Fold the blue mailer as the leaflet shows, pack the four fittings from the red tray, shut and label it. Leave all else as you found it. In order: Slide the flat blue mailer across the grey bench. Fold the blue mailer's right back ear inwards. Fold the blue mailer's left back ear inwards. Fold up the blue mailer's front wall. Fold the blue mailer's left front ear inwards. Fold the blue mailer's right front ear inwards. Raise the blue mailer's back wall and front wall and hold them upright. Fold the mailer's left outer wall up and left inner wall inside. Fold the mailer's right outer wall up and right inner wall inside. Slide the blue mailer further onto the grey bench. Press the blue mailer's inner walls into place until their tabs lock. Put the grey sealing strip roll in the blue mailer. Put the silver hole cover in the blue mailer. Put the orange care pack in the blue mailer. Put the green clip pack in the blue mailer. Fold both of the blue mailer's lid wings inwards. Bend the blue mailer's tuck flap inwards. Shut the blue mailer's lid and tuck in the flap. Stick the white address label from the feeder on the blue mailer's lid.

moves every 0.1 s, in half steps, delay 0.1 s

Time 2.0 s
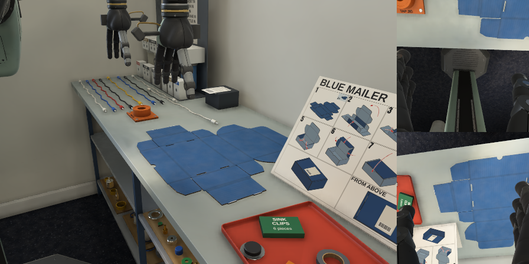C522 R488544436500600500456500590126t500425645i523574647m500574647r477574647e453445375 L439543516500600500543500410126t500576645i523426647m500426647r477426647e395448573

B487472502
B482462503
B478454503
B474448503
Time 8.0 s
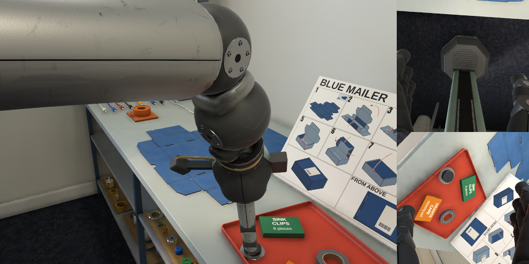C522 R521572364519580557502442582126t500425645i523574647m500574647r477574647e447503281 L439543454500600500546500411126t500576645i523426647m500426647r477426647e393448510

R503540612508488497500e551550554
R502530614505486496500e554544562
R501524615504486493500e555532567
R497516614502484492500e554518569
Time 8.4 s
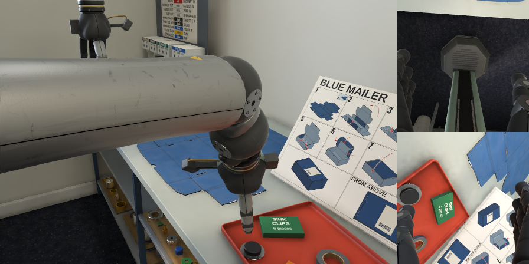C522 R523581388514576563494437577126t500425645i523574647m500574647r477574647e458514292 L439542454500600500546500411126t500576645i523426647m500426647r477426647e392448510

R496508613498482490500e554508573
R498504603496482487500e552500577
R497500597494482486500e547488574
R499494589492484485500e544480575
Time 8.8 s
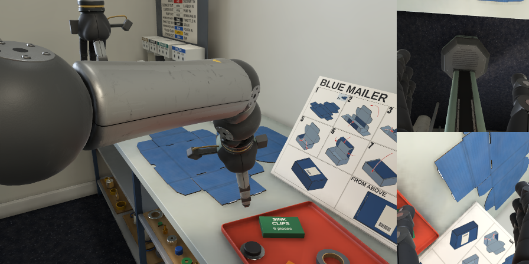C522 R523584412511575565479438576126t500425645i523574647m500574647r477574647e469516308 L439543454500600500546500411126t500576645i523426647m500426647r477426647e393448510

R500490579490484484500e537478571
R503488572491484482500e534474569
R506486562490486481500e528470564
R506482553490488481500e526466563
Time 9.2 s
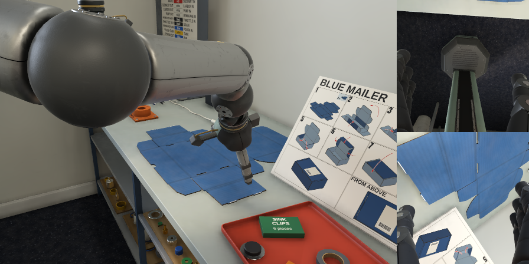C522 R524583430512578561463446576126t500425645i523574647m500574647r477574647e478511323 L439543454500600500546500411126t500576645i523426647m500426647r477426647e393448509

R509480548490488481500e520464558
R510482537491490482500e516468551
R510482532493492483500e513468545
R509484525492494485500e510472541
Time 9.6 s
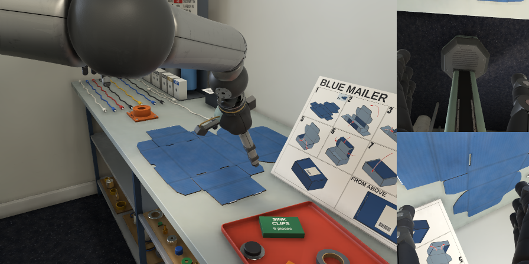C522 R527580441518580557449458575126t500425645i523574647m500574647r477574647e482503334 L439543454500600500546500411126t500576645i523426647m500426647r477426647e393448509

R510482521493494487500e507476535
R511484514494496490500e505478530
R506488510496496491500
R503492506497498494500
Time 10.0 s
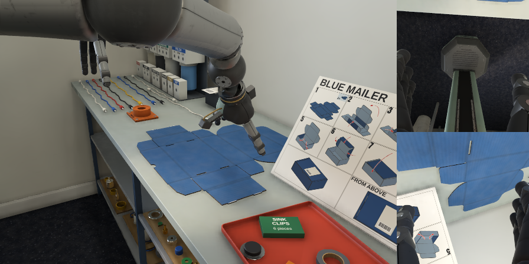C522 R530577445523581553442468575126t500425645i523574647m500574647r477574647e484497341 L439543454500600500546500411126t500576645i523426647m500426647r477426647e393448510

R500494504
hold
hold
hold
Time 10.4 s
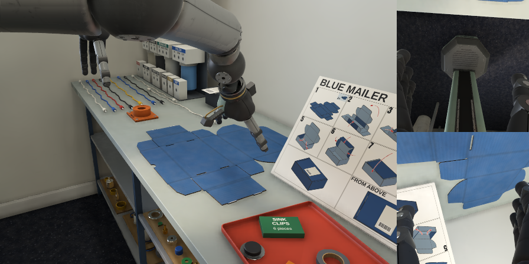C522 R530576446525581552441470575126t500425645i523574647m500574647r477574647e484496343 L439543454500600500546500411126t500576645i523426647m500426647r477426647e393448510

hold
R496498498
R495496497
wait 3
R500508504t500502500i500498500m500498500r500498500 L520514531498466495500t500497500i500503500m500503500r500503500
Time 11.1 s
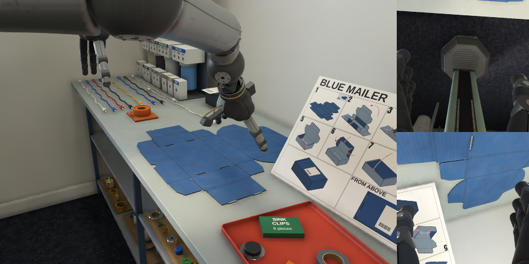C522 R530576446525581552441470575126t500425645i523574647m500574647r477574647e484496342 L439543454500600500546500411126t500576645i523426647m500426647r477426647e393448510

R500520509t500506500i500494500m500494500r500494500 L543530561498430490500t500494500i500506500m500506500r500506500
R501526512t500509500i500491500m500491500r500491500 L551538571498418487500t500491500i500509500m500509500r500509500
R502524513t500510500i500490500m500490500r500490500 L549538571498420487500t500490500i500510500m500510500r500510500
R502524510t500510500i500490500m500490500r500490500 L550538569496420487500t500490500i500510500m500510500r500510500
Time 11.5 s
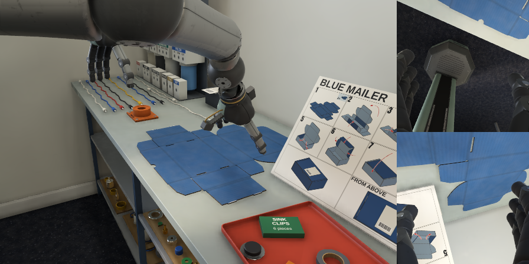C522 R531580447525581552441470575120t500430645i523568647m500568647r477568647e484498344 L447548464506600499578495438120t500570645i523432647m500432647r477432647e392454515

R501522507t500508500i500490500m500490500r500490500 L549536566494420486500t500492500i500510500m500510500r500510500e496538525
R501522507t500506499i500489499m500489499r500489499 L550538569492420485500t500494500i500511500m500511500r500511500
R500522509t500506499i500489499m500489499r500489499 L550540569489420486500t500494500i500511500m500511500r500511500
R502524510t500506500i500491500m500491500r500491500e499510520 L550540569487420486500t500493500i500510500m500510500r500510500
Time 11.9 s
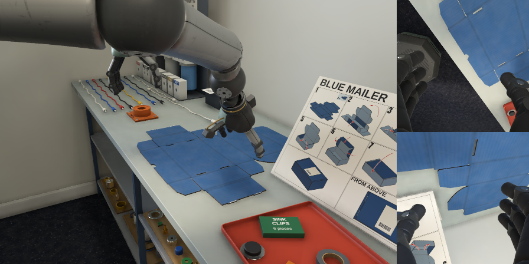C522 R532585450525582552441470575097t500440646i523555647m500555647r477555647e484501347 L459557480515599501599485495097t500560646i523445647m500445647r477445647e391463522

R502524510t500508499i500496500m500496500r500496500 L550540569487420486500t500492500i500504500m500504500r500504500
R503522508t500509499i500497500m500497500r500497500 L550540569485422485500t500492499i500503500m500503500r500503500
R501522507t500501500i500498500m500498500r500498500 L552540570481422484500t500499500
R500512504t500509501i500492500m500492500r500492500 L550538569481424485500t500491500i500508500m500508500r500508500e501546512
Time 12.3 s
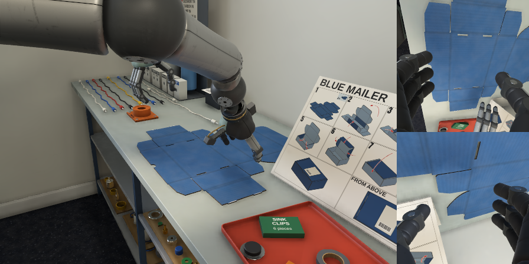C522 R532591452525582552441470575082t500448645i523547646m500547646r477547646e484504351 L471566496524597502581479555082t500553646i523453647m500453647r477453647e390475526

Rt500501500i500499500m500499500r500499500 L549540566479424484500t500500499i500501500m500501500r500501500e503546508
Rt500504500 L547544558473426482500t500497500
L544548550467428481500t500498500
L539554543462434478500t500498500
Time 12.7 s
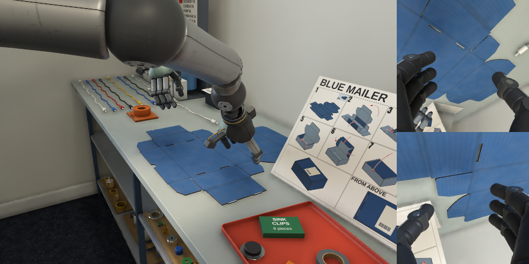C522 R533593453525582552441470575075t500451645i523544646m500544646r477544646e484505352 L483576510534594501534487593076t500549645i523456647m500456647r477456647e390486529

L533560540457436475500
L531558541455436474500
L527552539459442474500
L515530523475466483500
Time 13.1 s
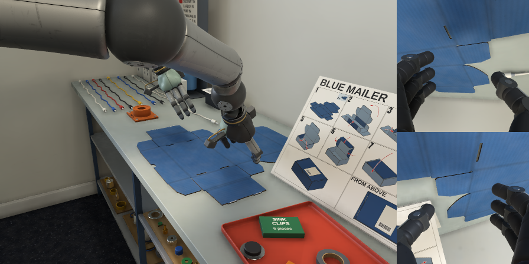C522 R533593453525581552441470575075t500452645i523545646m500545646r477545646e484505352 L492589520550586493484517597075t500548645i523455647m500455647r477455647e384502533

L504510505490488493500
hold
hold
R499498497
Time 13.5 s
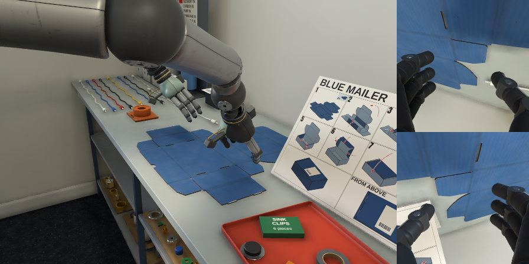C522 R533593453525581552441470575075t500452645i523545646m500545646r477545646e484505352 L494593523557582492470530591075t500547645i523455647m500455647r477455647e381508534

hold
L497496496
R499498497
hold
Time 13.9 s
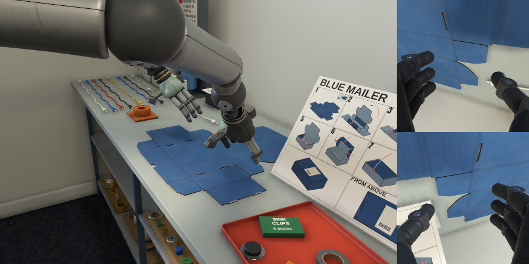C522 R533593453525582552441470575075t500452645i523545646m500545646r477545646e484505352 L494593523557582492470530591075t500547645i523455647m500455647r477455647e381508534

hold
hold
R507530504 L504528500
R512558506500498500500 L512556502e529528479
R509558505 L511556501e526526480
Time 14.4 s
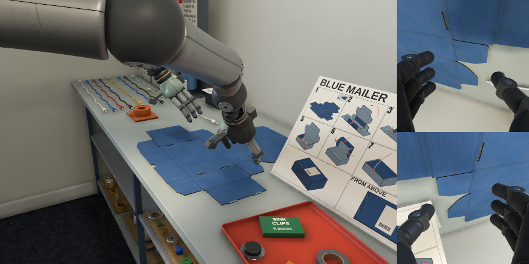C522 R534595453525581552441470575075t500452645i523545646m500545646r477545646e484507353 L495595523557582492471529591075t500547645i523455647m500455647r477455647e382510533

R504536500 L503534499e515518488
R497524496 L496520495
R493516496501500498500 L493514496
R493514496 L496510498
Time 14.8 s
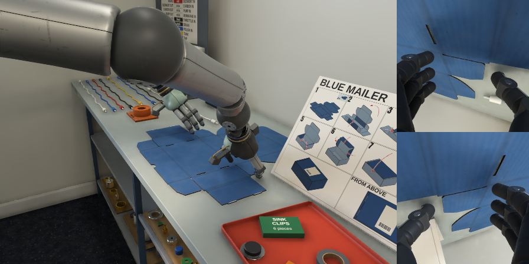C522 R536605454525581552440470574075t500453645i523545646m500545646r477545646e483512357 L496605523557582492471530591075t500547645i523455647m500455647r477455647e385514531

hold
hold
R486506497 L486500488
R475500492 L470496475
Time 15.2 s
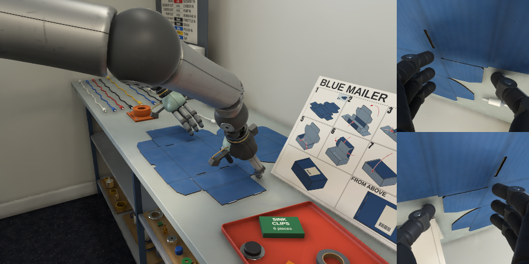C522 R536605454526581552440472574074t500453645i523545646m500545646r477545646e482513357 L496606523557582493470529591074t500547645i523455647m500455647r477455647e385514530

R456500477 L450496465
R442500463t500499500e501494451 L434496457
R436500458e500490448 L432496453
R439500457 L434498454
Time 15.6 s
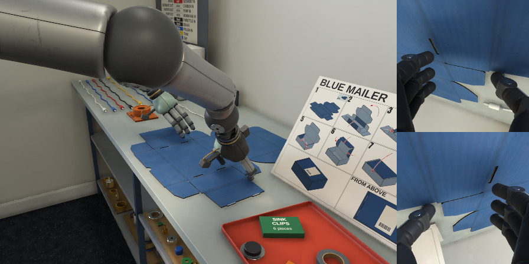C522 R528605450526581552440471574074t500453645i523545646m500545646r477545646e483511350 L486606516557582492470529591074t500547645i523455647m500455647r477455647e376514535

R442500459 L437500456e461498514
R442500461 L438498459e465496511
R442500461t500499500 L440498460e466500509
R443500462 L442500461e469500508
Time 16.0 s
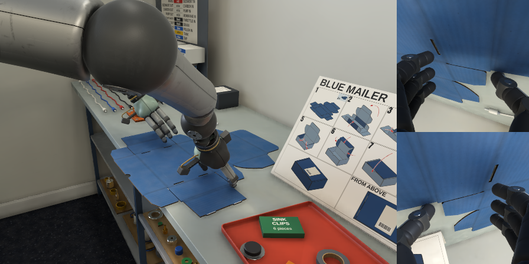C522 R515605441525581553440471574074t500453645i523545646m500545646r477545646e482510338 L472605507557582492470529591075t500547645i523455647m500455647r477455647e366513539

R447500463 L447498463
R451500468 L455498470
R455500470 L472500481
R458500472 L488500492
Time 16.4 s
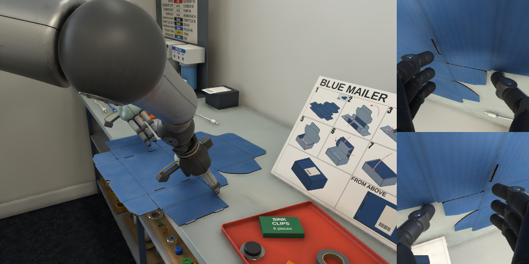C522 R504605433525581552440471574074t500453645i523545646m500545646r477545646e480510329 L461605499557581492470529591075t500547645i523455647m500455647r477455647e359513540

R473500482
hold
hold
hold
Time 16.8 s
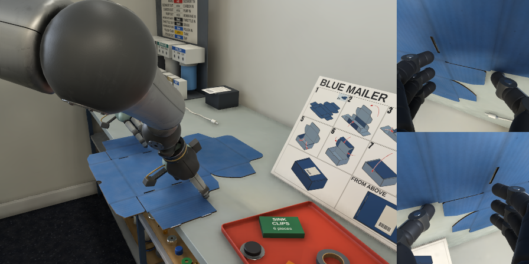C522 R498605430525581553440471574075t500453645i523545646m500545646r477545646e479510325 L459605498557582492470530591075t500547645i523455647m500455647r477455647e358514541

hold
R512486502500498509500 L498476486503496508500
R526474502500498518500 L495458470505494516500
R528474503501498525500 L487464451508494524500
R519484503498496530500 L475482435508492531500
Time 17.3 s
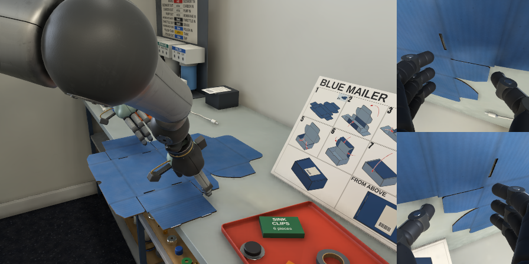C522 R501602430519583552441467574075t500453645i523545646m500545646r477545646e479508325 L459601496553585495467526591075t500547645i523455647m500455647r477455647e363511540

R514490503498496530500t500501500 L472488432509490534500e614478458
R514490503500496531500 L472490432509488534500
R514490503499496533500 L473490430511488535500e623474433
R513490505499496533500 L474494433508490536500e614462428
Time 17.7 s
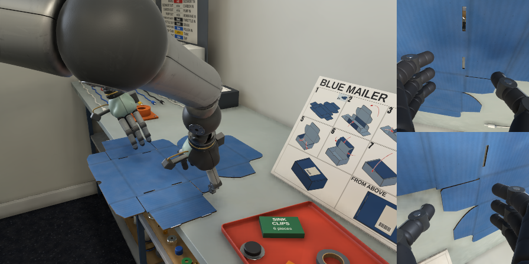C522 R504600431498585552448455573075t500453645i523545646m500545646r477545646e481506330 L453599481531595503456512589075t500547645i523455647m500455647r477455647e384507533

R513490505498494530500 L477518457499494536500e579466444
R513494505499494529500 L479542480491498531500e540496467
R504506509501498521500 L487546495492500516500e515518485
R497518510502500510500 L491538500500500500500e506520492
